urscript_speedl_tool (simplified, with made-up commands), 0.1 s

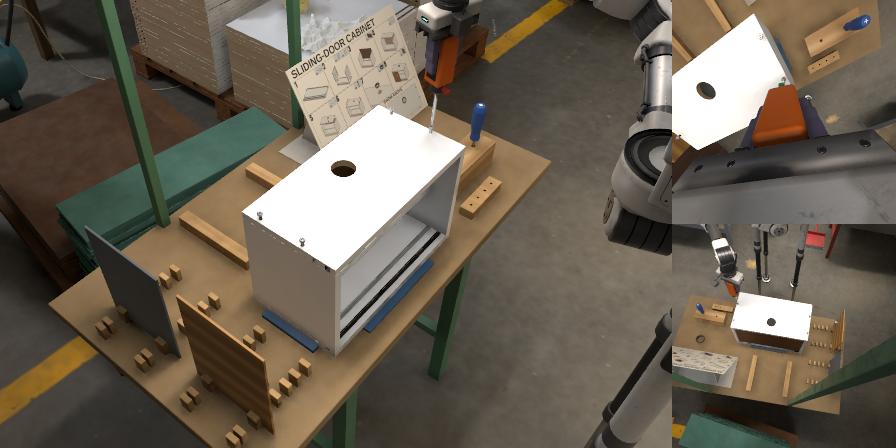R 202 675 1064, 0 100 2, 81 0 58, 42. Base. Camera 1114, 0 72 69, 100 -1 0

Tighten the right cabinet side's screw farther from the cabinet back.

speedl(in_tool([0.000, 0.000, 0.000, 0.00, 0.00, 0.00]), a=5)
rq_move(181)
set_base([0.000, 0.000, 0.00])
